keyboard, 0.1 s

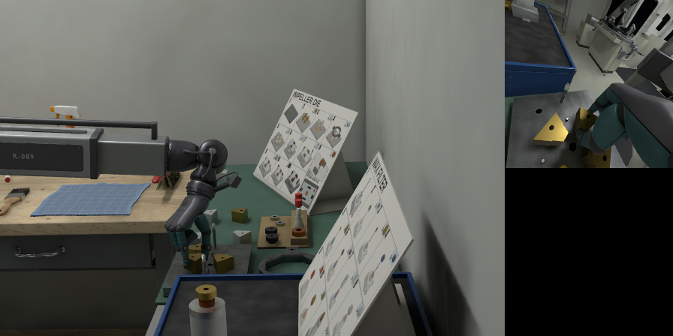R -154 624 1457, 15 98 -16, -75 1 -66, 12, tips 15 23 122, 15 68 123, 7 32 71, -8 28 65, -17 31 56. Base. Camera 1573, -1 28 96, 100 4 0

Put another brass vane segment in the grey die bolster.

> f1 x12
